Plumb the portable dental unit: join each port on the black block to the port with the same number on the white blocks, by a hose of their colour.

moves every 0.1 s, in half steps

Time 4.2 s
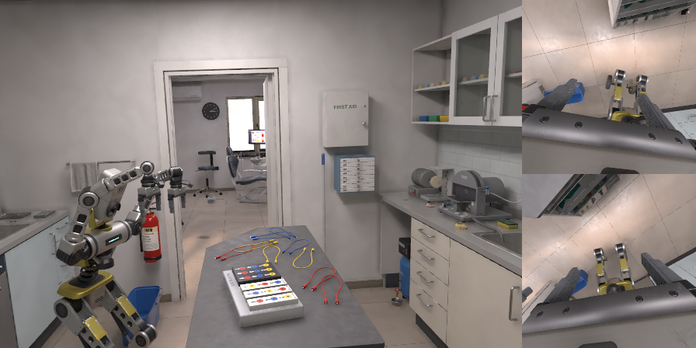C509 R366605678500600500466500406110e302581664 L379623760500600500466500406110e334591812

hold
R500496500 L500496500
R500490500e500490500 L500488500e500490500
R500480500e499476498 L500478500e500478500
R500468500e499464498 L500470500e501466502
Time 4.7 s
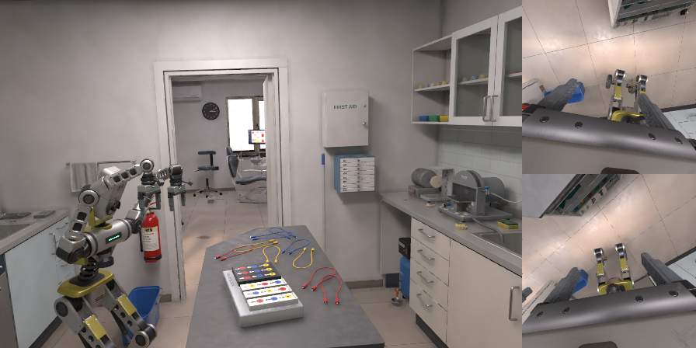C509 R366602678500600500466500406110e302578664 L379619760500600500466500406110e334588812

R500460500e500460500 L500462500e500460500
R500452500e504460502 L500452500e499456498
R500446500e508462504 L500446500e499456496
R500452500e504462502 L500452500e499458498
R500460500e500460500 L500460500e500460500
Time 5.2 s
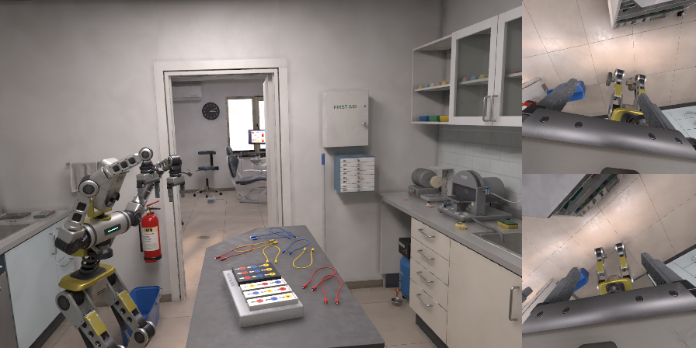C509 R366589678500600500466500406110e303568665 L379606760500600500466500406110e334576812

R500462500e500460500 L500462500e500460500
R500462500e499460498 L500462500e500460500
R500462500e500460500 L500462500e500460500
R500462500e500460500 L500462500e500460500
R500460500e500460500 L500460500e500460500
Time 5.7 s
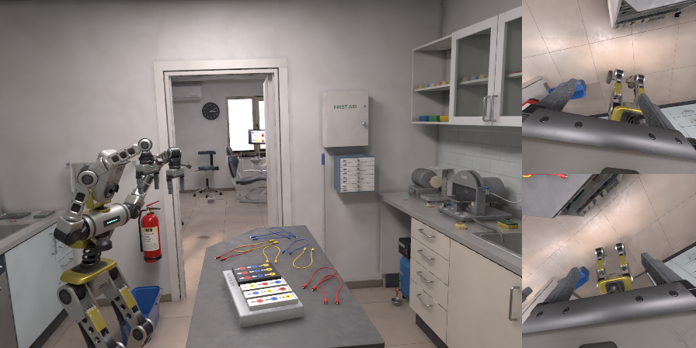C509 R366578678500600500466500406110e303556665 L379595760500600500466500406110e334565812

R500462500e499458498 L500462500e500460500
R500462500e499458498 L500462500e501460502
R500458500e501460502 L500458500e500460500
R500458500e501462502 L500458500e500460500
R500462500e500460500 L500462500e500460500
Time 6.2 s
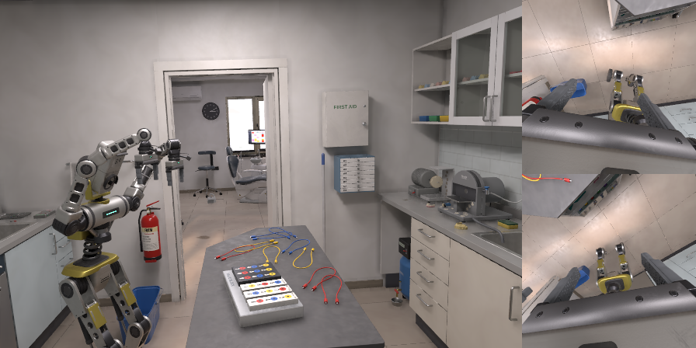C509 R366566678500600500466500406110e303545665 L379584760500600500466500406110e334554812

R500462500e499460498 L500462500e500460500
R500460500e500460500 L500460500e500460500
R500460500e500460500 L500460500e500460500
R500464500e498458501 L500464500e501460502
R500470500e493456497 L500470500e501462504
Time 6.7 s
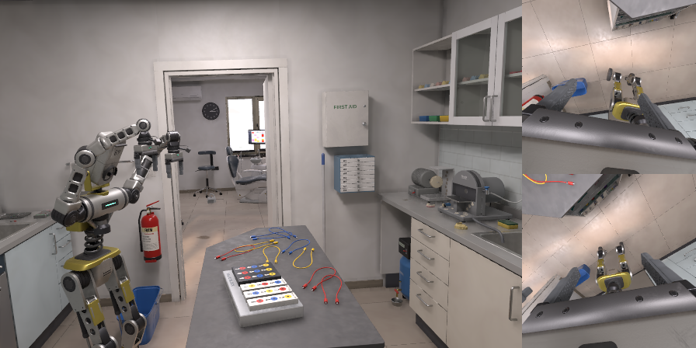C509 R366556678500600500466500406110e303534665 L379574760500600500466500406110e334543812

R500478500e495464496 L500480500e501470504
Re496482498 L500490500e501486502
hold
hold
hold
hold
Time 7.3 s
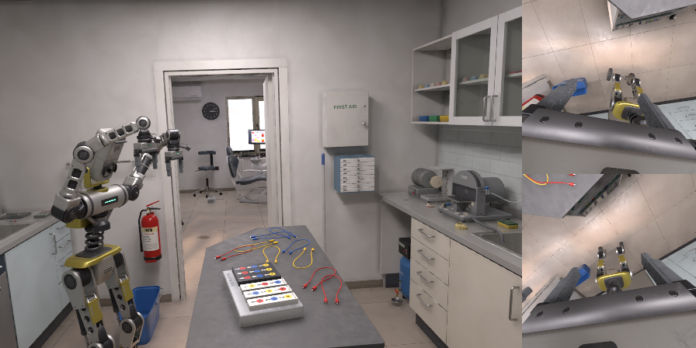C509 R366554678500600500466500406110e302529664 L379572760500600500466500406110e334539813

hold
B504500504
B513500514
B525501526
R508502502 L506502501 B537501538
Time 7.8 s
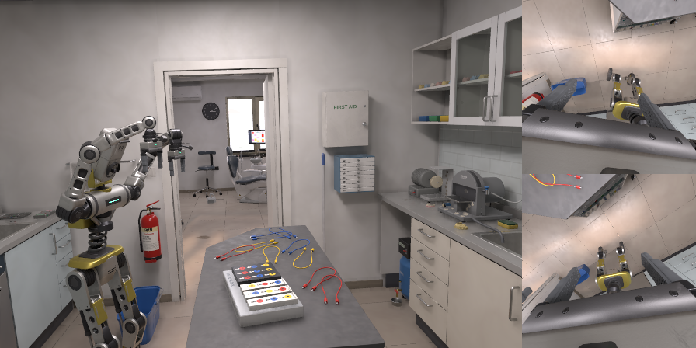C509 R375554680501600500471500404110e310529664 L383571764500600500471500404110e336539813

B547502547
B555503555
B560503561
L501500502 B563503565
B563504566
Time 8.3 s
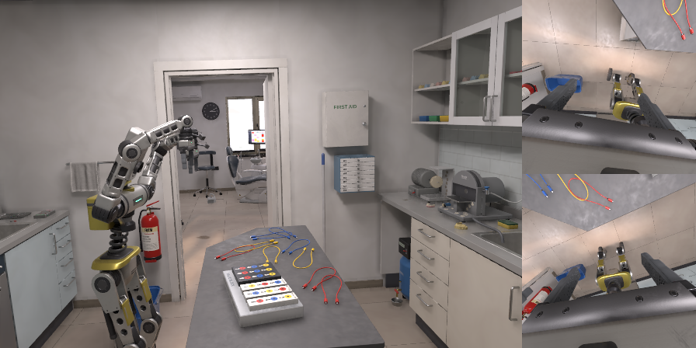C509 R415554696500600500494500400110e352529665 L404572779500600500494500400110e345539816

B561504564
B557504559
B552503553
R497498499 B544502545
B533501535
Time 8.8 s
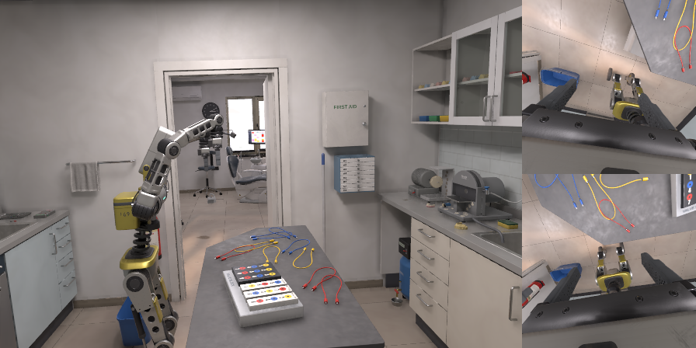C509 R446554719500600500514500401110e393529676 L418572797500600500514500401110e353539822

B522500523
L496498498 B510500511
R495498496
hold
hold
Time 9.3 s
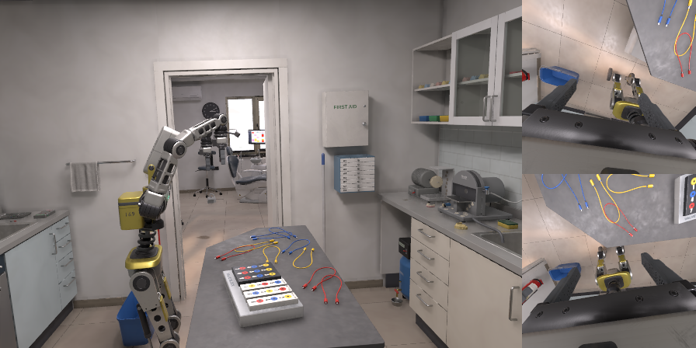C509 R449554722500600500517500401110e400529678 L419571800500600500517500401110e355539823

hold
hold
hold
hold
hold
L499500503
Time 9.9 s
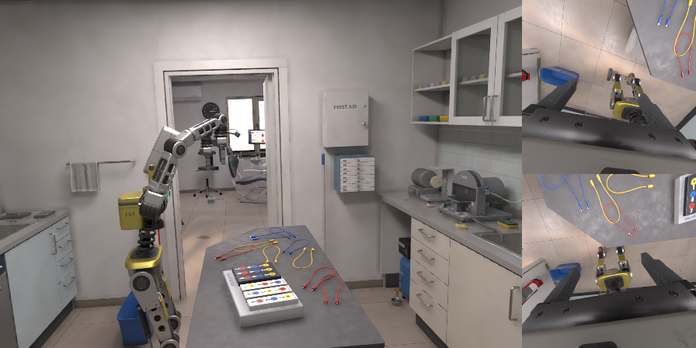C509 R449554722500600500517500401110e400529678 L419572800500600500517500401110e355539823

L497498507499496498500
L495498513498494497500
L493498519498492494500
L492496524497488492500e474508508
L490496531494484492500e468510510
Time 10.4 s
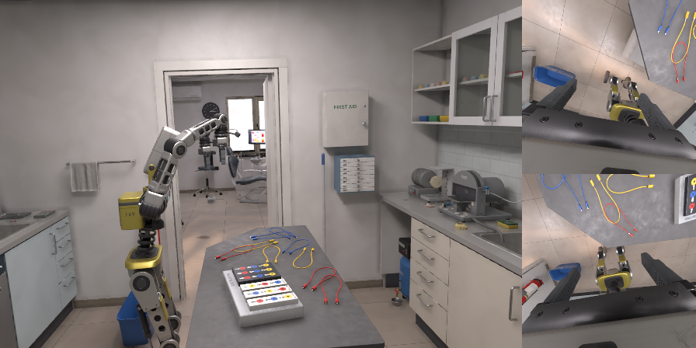C509 R449554722500600500517500401110e400529678 L418571805505600498525496403110e351541825

L487496535493484490500e465516516
L485500539494482487500e462520518
L482502541491480487500e458526521
L483502543489478488500e458532521
L481506544488478486500e460536522
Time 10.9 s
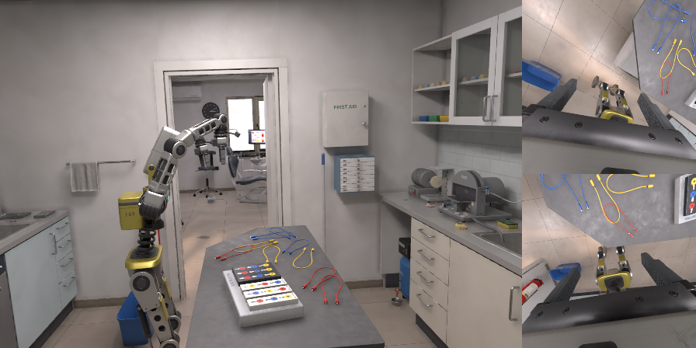C509 R449554722500600500517500401110e400529678 L413571816518598491542484411110e340547830

L483512543486478486500e459542525
L485516542484480487500e462548526
L488520539483480485500e466554525
L492524534481482486500e469558526
L497528528479484487500e477562527
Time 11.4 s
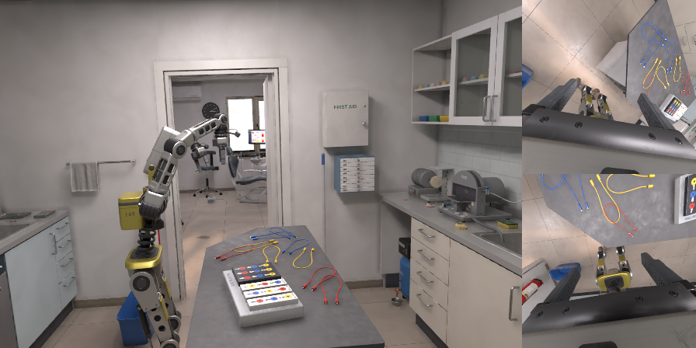C509 R449554722500600500517500401110e400529678 L410576827534592479554463424110e330562838

L505532521479486487500e487566528
L512534511479488487500
L520532501478492488500
L528530491478496488500e516566523
L535526481479498490500e527564523
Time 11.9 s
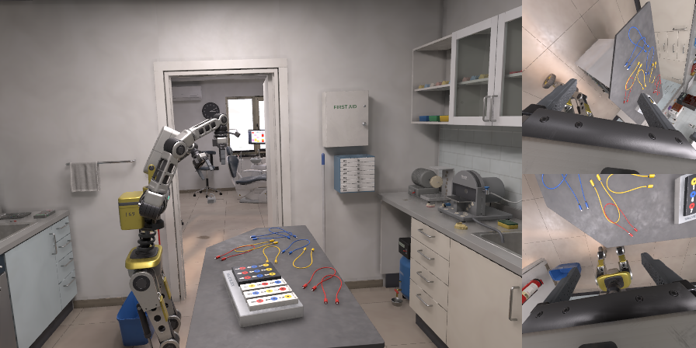C509 R449554722500600500517500401110e400529678 L415585828547581464554442439110e330581845

L542522469482502491500e536560521
L544520461486504493500e544550519
L545518455489508495500e551538514
L541522453494514499500e557532510
Re500500500 L538524453499516503500e561524507
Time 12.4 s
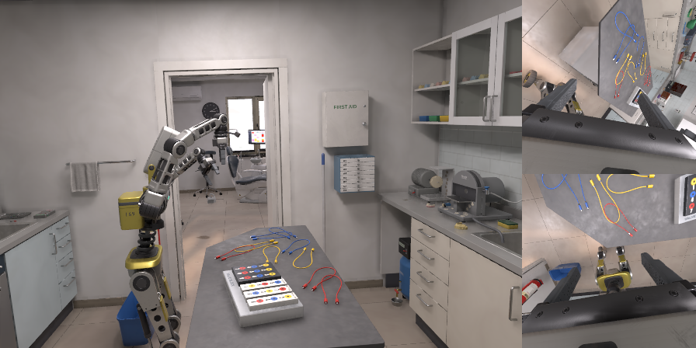C509 R449554722500600500517500401110e400529678 L427591816546574452547433442110e343593849

L536526454505518504500e560514503
Re500500500 L534524450511522505500e563502501
L530524451513520505500e558492497
Re499500498 L526520456518518505500e554484495
L523518458521518505500e555478492
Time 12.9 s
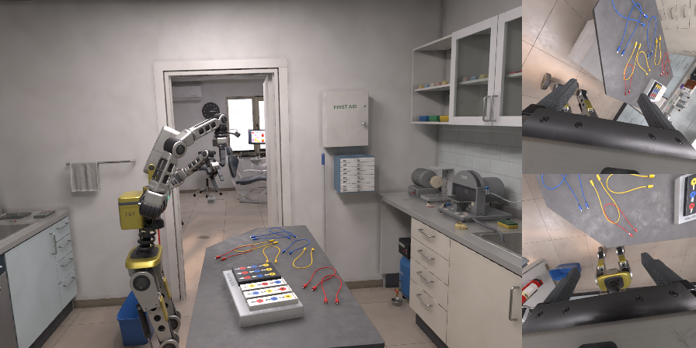C509 R449554722500600500517500401110e400529678 L435598803533583454538444426110e359593850

L520512462522516504500e551470490
L519510468524514503500e541464489
L515508473524512503500e537460487
L512506478526512502500e533458485
L510506483526510502500e528458484
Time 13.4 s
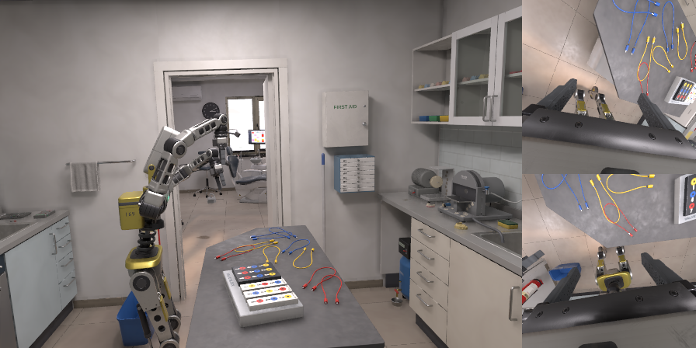C509 R449554722500600500517500401110e400529678 L440600795526592472529465411110e371583846

L509504489526506502500e523460484
L508500494526504502500e520460484
L506498498524504500500e513462484
L504498502522502500500e509466484
L503498505519502499500e505468487
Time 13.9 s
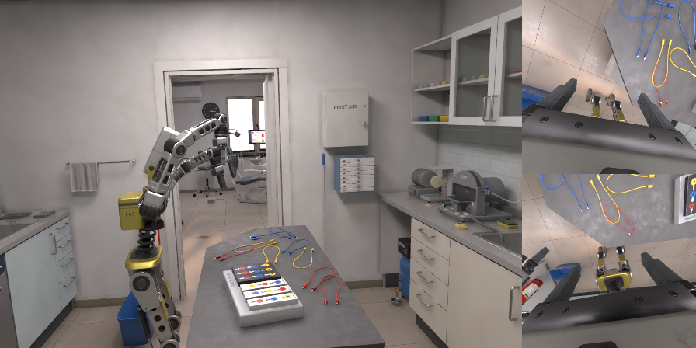C509 R449554722500600500517500401110e400529679 L441600794524597493526486404110e376573842

L503496505517502500500
L502496503513500501500e504476488
L502496503510500501500
L501496504509500499500
L501498504e499488496
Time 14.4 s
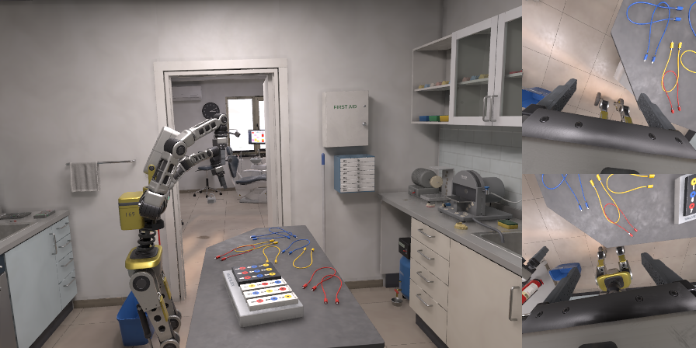C509 R449554722500600500517500401110e400529678 L442599796524597503525497403110e377567839

L501500502503500501500
L500500500
hold
hold
R509516492500508500497
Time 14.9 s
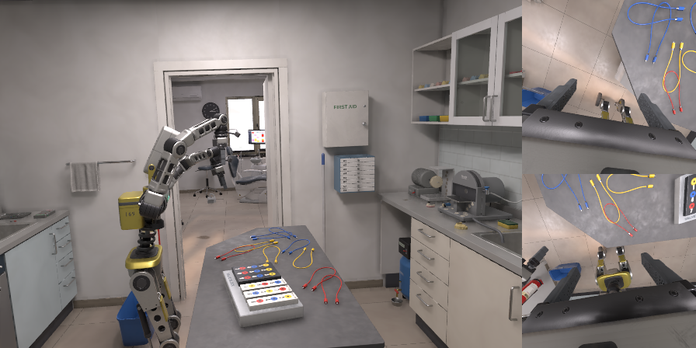C509 R449554722500600500517500401110e400529678 L442599796524597504525498403110e376566839

R520538479497518499490e512502471
R531558467496530501500e526508453
R538572460494538499493e536514447
R542580455494540499500e541520446
R542582455494542499492e545524448
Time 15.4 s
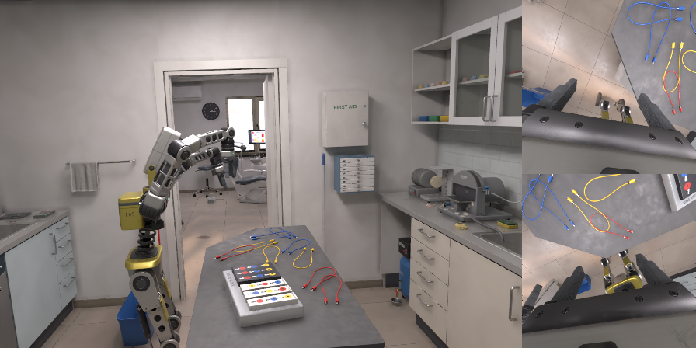C509 R459573712500600495484496401085e407532666 L442599796524597504525498403110e376566839

R545580455493542497500e547530452
R545580455493542497493e547536456
R543582457493544497500e547544456
R542580455492544496493e545546460
R542580455494544494500e540546466
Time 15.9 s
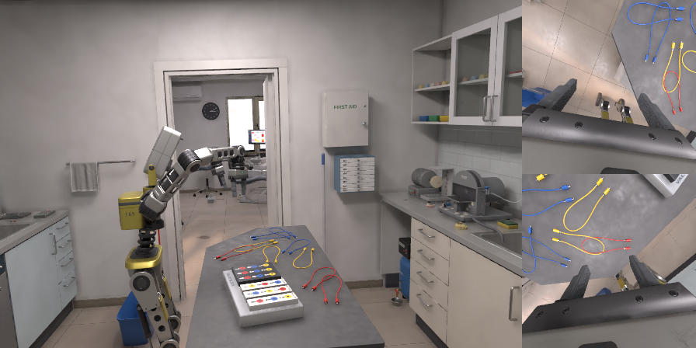C509 R471595699500599489446491417071e421542654 L442599796524597504525498403110e376566839

R541580458494544494493e534544472
R543580457493544493500e535546477
R543580457493542493493e535550477
R542580455493542493500e535556477
R542580455494542492493e529552483
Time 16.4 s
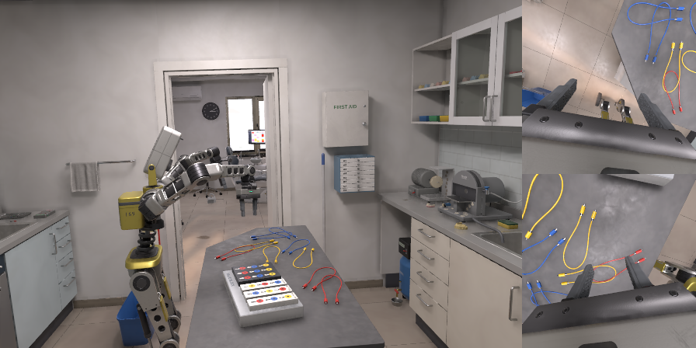C509 R483618687500598482416490447050e431556647 L442599796524597504525498403110e376566839

R543582457494542492500e527554487
R545582455494542492492e526554492
R545582455494540492500e524558493
R544584454494536492493e522556497
R544586454494534492500e522556504
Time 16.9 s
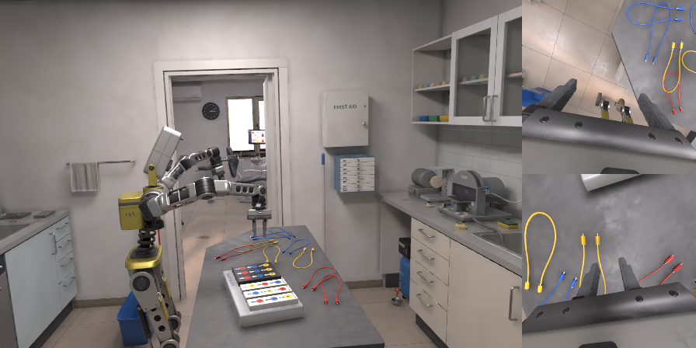C509 R495641674499597477402495483035e438572645 L442599796524597504525498403110e376566839

R543584457494532492497e521562505
R535578467496526493500e513558505
R524568474497518495500
R514552486498510497500
R507536493498504497500
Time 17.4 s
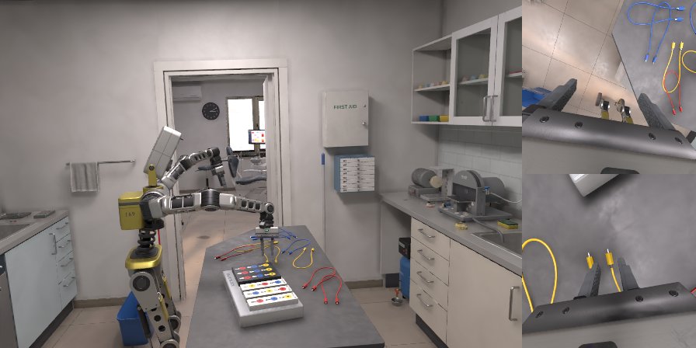C509 R502660667499597474400499502032e442586647 L442599796524597504525498403110e376566839

R503518498
R500506500
hold
hold
R496510498
R495520496500502500500
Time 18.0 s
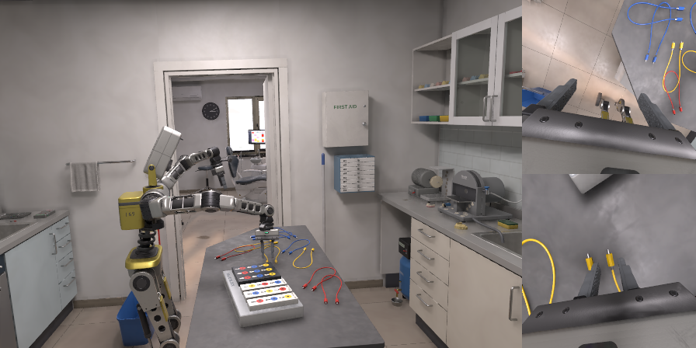C509 R502662667500597474400500501032e442587647 L442599796524597504525498403110e376566839

R495524496
R497524499
R497520499
R500512500
hold
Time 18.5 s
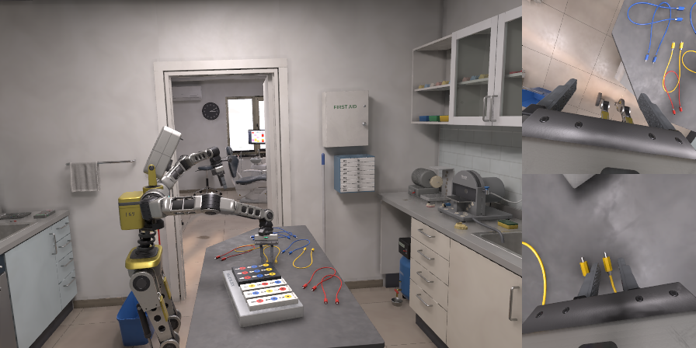C509 R501667666500596474400500502032e442590647 L442599796524597504525498403110e376566839

hold
R500506500500500500468
hold
hold
R502506499
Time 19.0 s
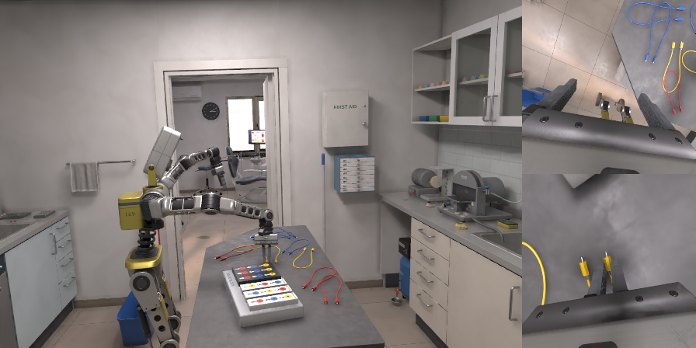C509 R501667666500596474400500502011e442590647 L442599796524597504525498403110e376566839

hold
hold
R502484499
R502458496502500499500
R502426489505504497500
R500408476507508493500
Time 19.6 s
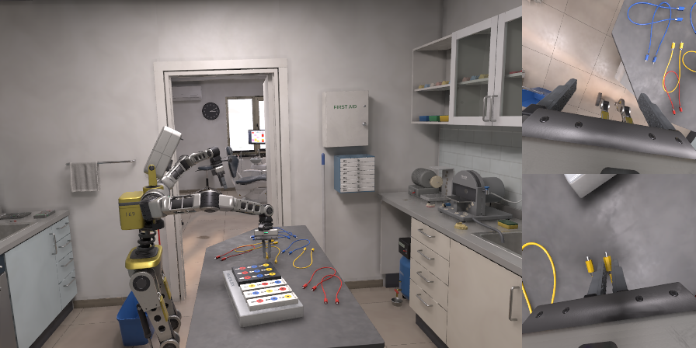C509 R502658665501597475400501504011e441585644 L442599796524597504525498403110e376566839

R502406460513512487500
R504414445518518480500
R506428433523522477500
R505442429528524477500
R506460426532524476500e440500418
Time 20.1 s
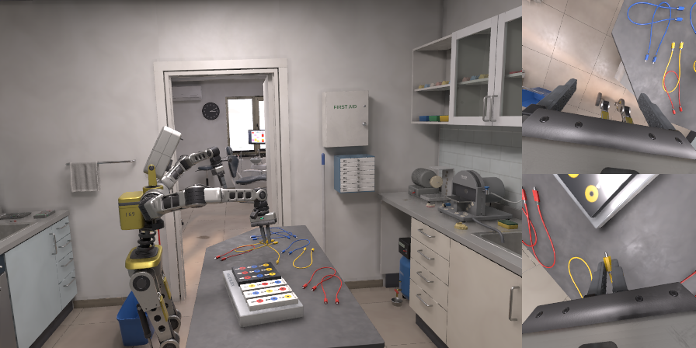C509 R503636649516598492404517523011e429577623 L442599796524597504525498403110e376566839

R506472423535524477500e436512423
R506484423538526477500e436524430
R506492423539526476500
R506498423540524478500
R506500423543522481500
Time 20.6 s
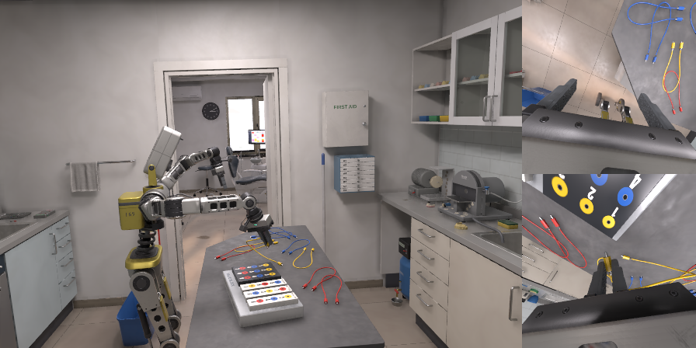C509 R504632628539590521418524552011e412584605 L442599796524597504525498403110e376566839

R507500421544522483500
R507500418543522485500
R506504416541520489500
R507508418538516491500
R506522431530512494500
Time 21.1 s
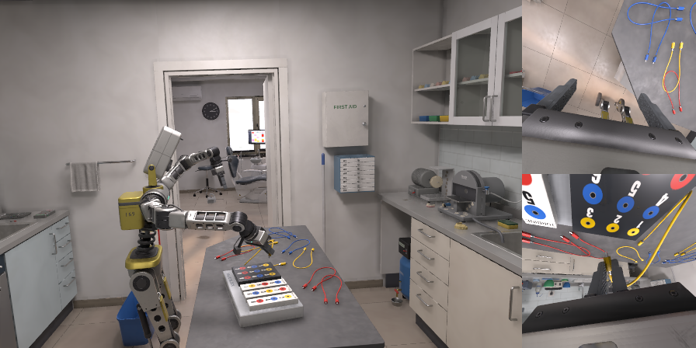C509 R506633605556570544433507574011e406592600 L442599796524597504525498403110e376566839

R504536452522508497500
R502538474513506498500
R503532491
R501520497
hold
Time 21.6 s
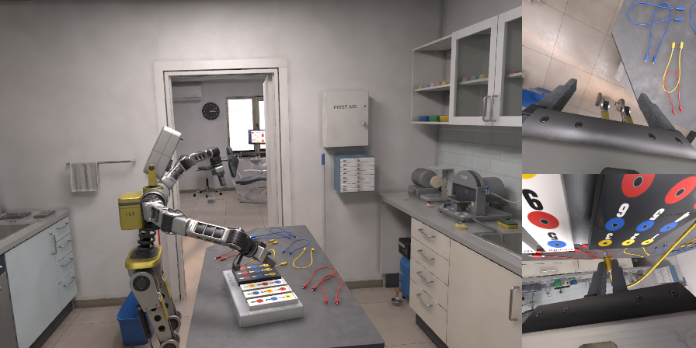C509 R507641598559564549436500577011e410597603 L442599796524597504525498403110e376566839

hold
hold
R507508507503500498500
R512516514506500494500
R509516510
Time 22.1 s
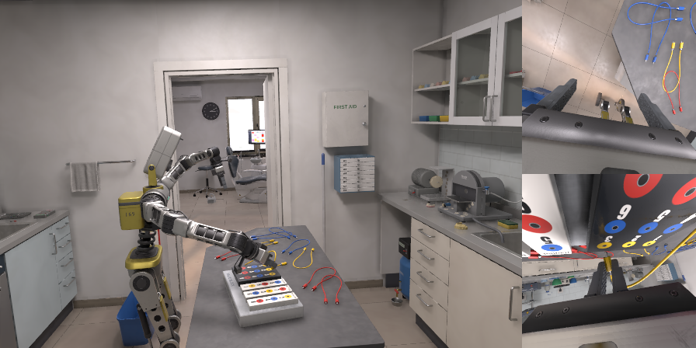C509 R508644600560562550436500577011e411598603 L442599796524597504525498403110e376566839

R502512503
R500508500
R500508500
R500510500
R500510500
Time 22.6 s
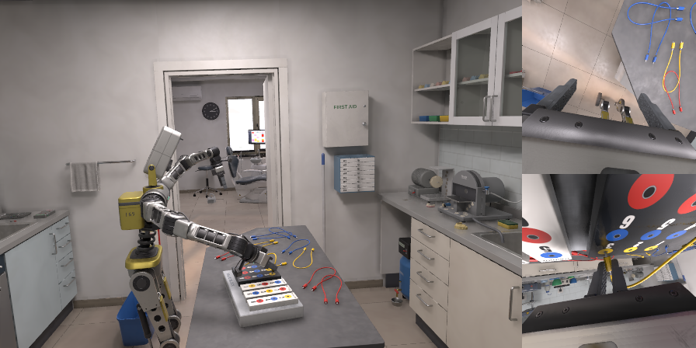C509 R508646600561561550436500577011e411599604 L442599796524597504525498403110e376566839

hold
hold
R496504498498500501509
R494504494
R490504492
R488504489501500502509
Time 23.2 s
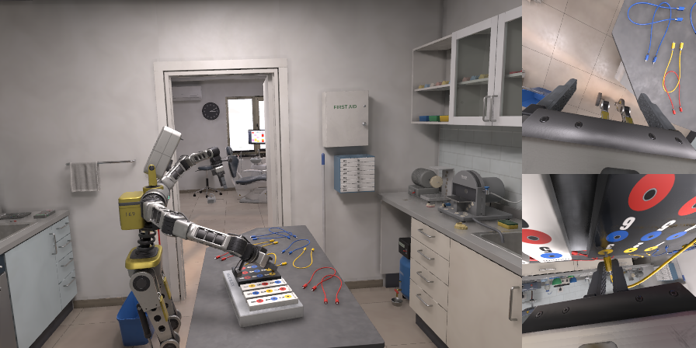C509 R508646600561561550436501577012e410599603 L442599796524597504525498403110e376566839

R487502487
R488502489498500504509
hold
R499502498
R500500500500500500500
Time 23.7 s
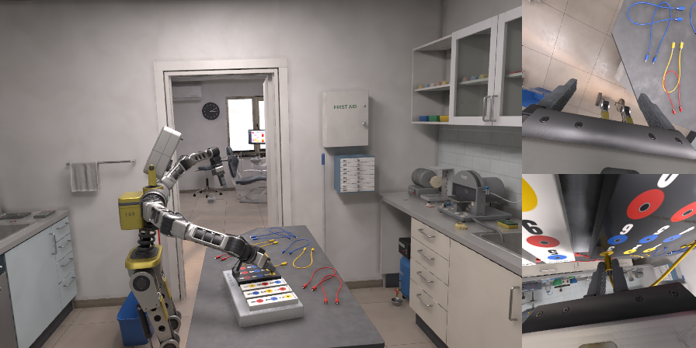C509 R506646598561562550436500577012e410599603 L442599796524597504525498403110e376566839

hold
hold
R502496503491500511490
R505490504483500521500
R505492504488500515500
R502500503496500505495
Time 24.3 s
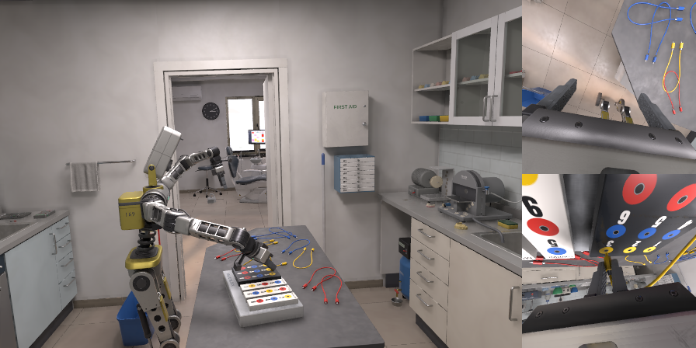C509 R507645599554571545436500577011e412596604 L442599796524597504525498403110e376566839

R499510498498500501495
R499512498500500500495
R500512500500500500500
R500516500498500501500
hold
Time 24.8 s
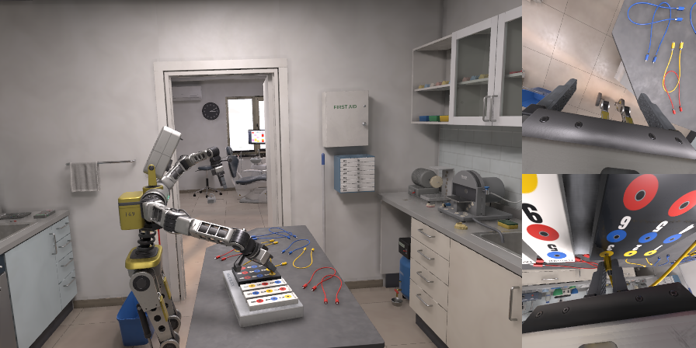C509 R507647599554571544436501577011e413597604 L442599796524597504525498403110e376566839

hold
hold
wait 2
R500524500
R499534498498500504500
R499540498
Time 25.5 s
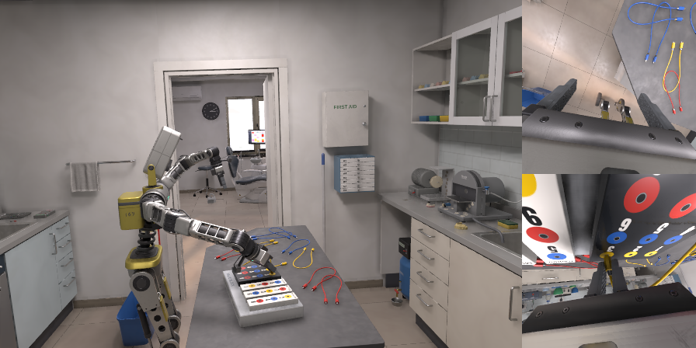C509 R507647599555571544436501577011e413598604 L441599796524597504525498403110e376566839

R499546498497498507500
R496548498501498504500
R496546498501498502500
R497548499492498510500
R500548500485498520500
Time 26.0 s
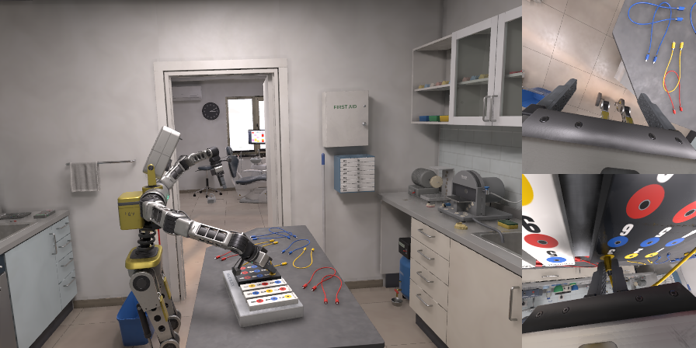C509 R507648599556569545436501577011e413599605 L441599796524597504525498403110e376566839

R499548498490498517500
R496546498499498506500
hold
hold
hold
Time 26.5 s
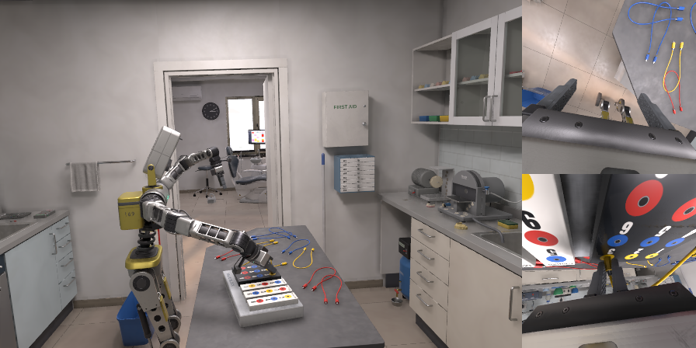C509 R507648599555571544436501577011e414598605 L441599796524597504525497403110e376566839

R496532498497498507500
R499518498499498506500e503492501
R499508498499498503500
R499498498
R499496498
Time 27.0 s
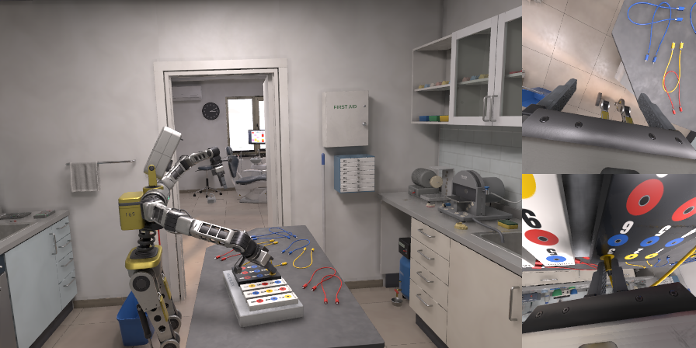C509 R507648599553572545436500576011e413597605 L442599796524597504525498403110e376566839

R499496498500500500500
hold
hold
R499496498502500499512
hold
R498498501500500500500
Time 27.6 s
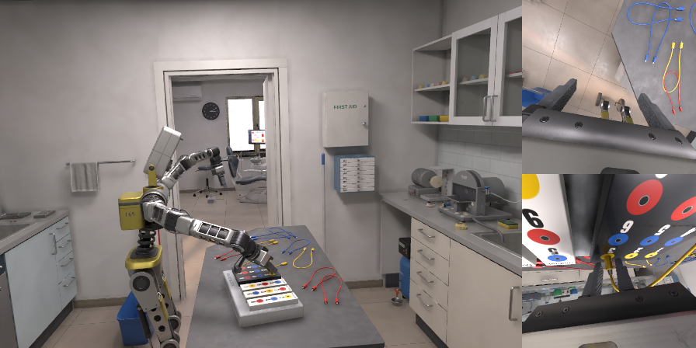C509 R507648598554571545436500577023e413597605 L442599796524597504525498403110e376566839

hold
R499498498
R489484491
R479464483
R470434477
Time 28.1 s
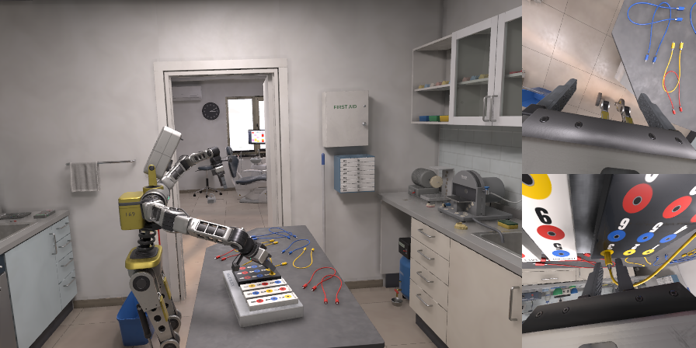C509 R504644597554571545436500577023e410595603 L442599796524597504525498403110e376566839

R470412484500502500500
R488414525499504503500
R512430571498508504503
R530454598498510504500
R535474606498510504500
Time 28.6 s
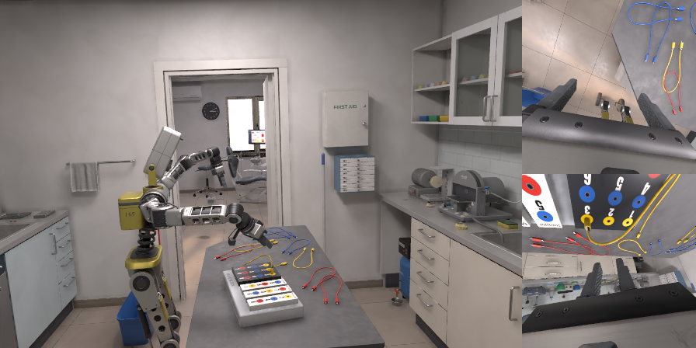C509 R504624608555573541440500580026e403589599 L442599796524597504525498403110e376566839

R537488612498510504500
R536498614499512503500e527478518
R535516609499512503500e533478524
R533536603499510503503e542482530
R529564594499510503500e542496530
